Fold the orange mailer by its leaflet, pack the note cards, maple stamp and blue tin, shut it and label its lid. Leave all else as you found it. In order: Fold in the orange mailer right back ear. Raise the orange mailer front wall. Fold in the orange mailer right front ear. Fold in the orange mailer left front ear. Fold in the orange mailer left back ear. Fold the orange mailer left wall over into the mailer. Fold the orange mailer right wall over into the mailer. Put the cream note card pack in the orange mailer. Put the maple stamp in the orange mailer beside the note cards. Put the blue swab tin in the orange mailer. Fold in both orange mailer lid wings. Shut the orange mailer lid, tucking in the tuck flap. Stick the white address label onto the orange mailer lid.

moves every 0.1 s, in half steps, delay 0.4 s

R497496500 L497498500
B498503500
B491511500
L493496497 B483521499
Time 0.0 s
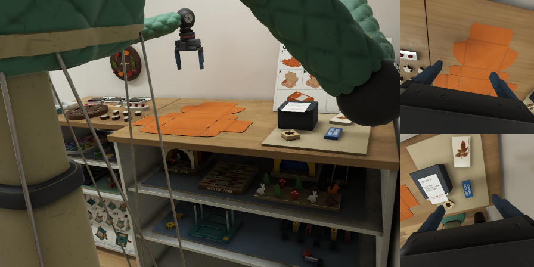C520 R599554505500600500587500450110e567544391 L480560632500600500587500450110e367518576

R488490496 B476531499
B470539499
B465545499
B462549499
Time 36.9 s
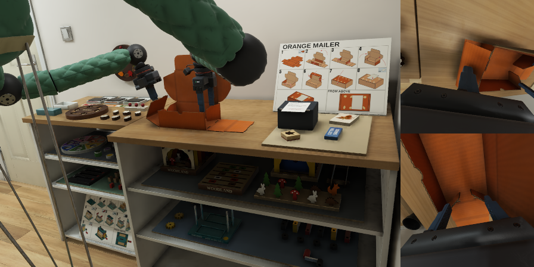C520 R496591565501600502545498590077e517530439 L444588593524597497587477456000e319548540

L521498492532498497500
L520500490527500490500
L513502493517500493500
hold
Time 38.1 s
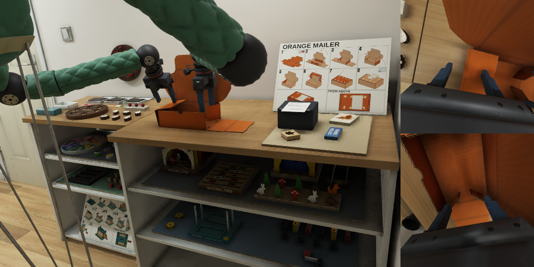C520 R496591565501600502545497589077e517530439 L455587589519590539590500456068e323550538

L499538498e514500499
L496536501500500500489
L491530504
L490522503500502500487
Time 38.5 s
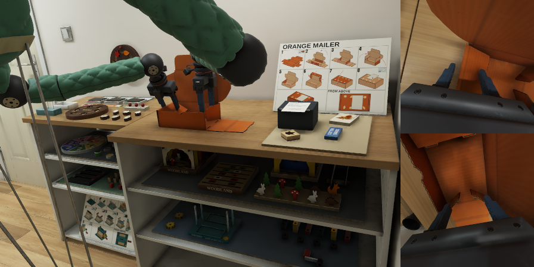C520 R496591565501600502545498590077e517530439 L458595587518589542590503456049e326552535

L488510504503502500500
L485506506504500499490
L481504508507498500490
L483502510508498501490
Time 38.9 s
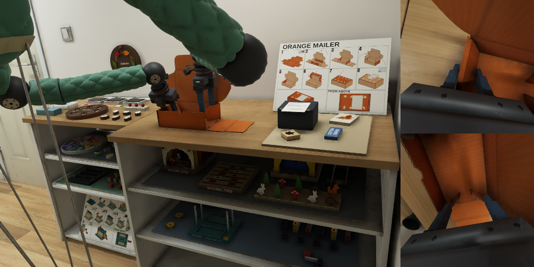C520 R496591565501600502545498590077e517530439 L457602588518589542590503456030e325552534

L485498511513498501500
L491494509514498499496
L492494506510500500497
hold
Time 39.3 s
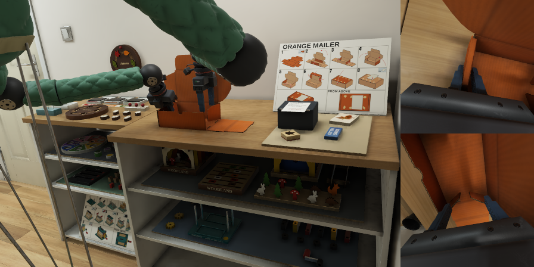C520 R496590565501600502544497590077e517530439 L456602588521588543589501455019e322552534

hold
hold
hold
L493500507512498499500
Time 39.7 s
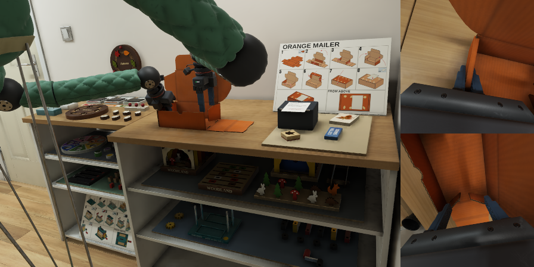C520 R496590565501600503544497590076e517531439 L455602589523584548589502454010e320553534

L494504509518498494500
L493510507516498496500
L493514507508498501510
L492514506505496506500
L492510506506498508500
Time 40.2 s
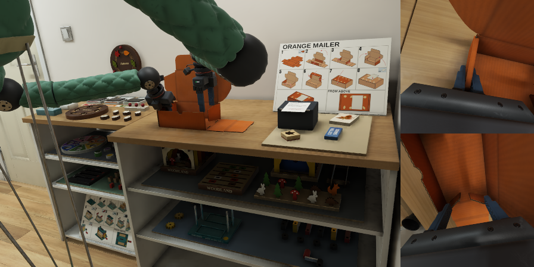C520 R496590565501600503545497590076e517530439 L456602589524582552589502455010e318554532

L495512506506500508500
L495518506507500507500e515496507
L496524505506498505500
L496532505
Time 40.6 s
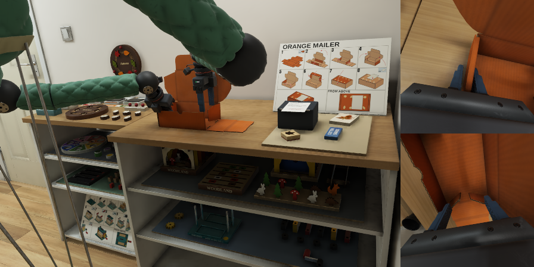C520 R496590565501600502545497589076e516530439 L455603590524579556589505455020e319554532

L496534505
hold
hold
hold
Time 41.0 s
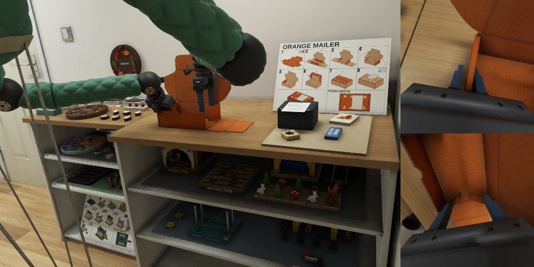C520 R496590565501600502544497590076e516530440 L454603590520580557589510455021e320553533

L499512506506498491497
L502498506503498483494
L502492506504498482500
L499490506507498490485
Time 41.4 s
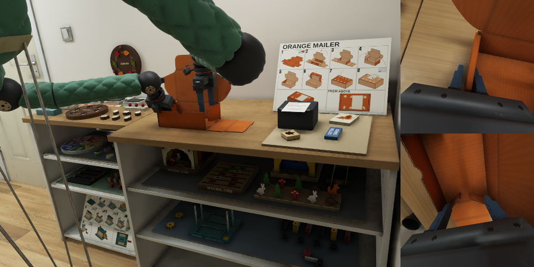C520 R496590565501600502544497590076e516530440 L454604589520581555589509455020e321553533

hold
hold
hold
R501516494498500501503 L495494506506498498500
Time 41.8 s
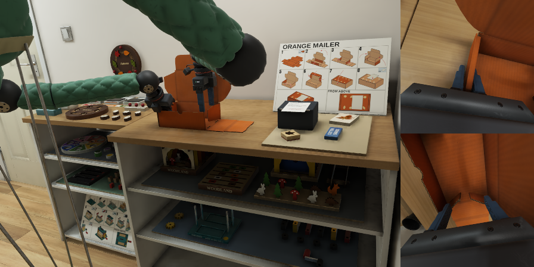C520 R496590565501600502544498590076e516531439 L456603589526581553589500455010e318554532

R501498494
R504482492498504501492
R516474488500516500500
R528470485500528500478
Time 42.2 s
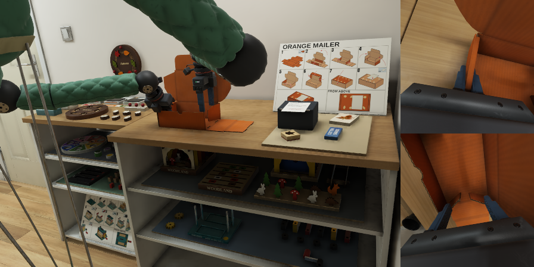C520 R496590565501600502544498590076e517530439 L455603589527581553589500455009e318554532

R536480479500534500500 L499496498503500498500
R538490478500534500489 L499498498
R539496479498534501500
R539498482498536501490 L497500500
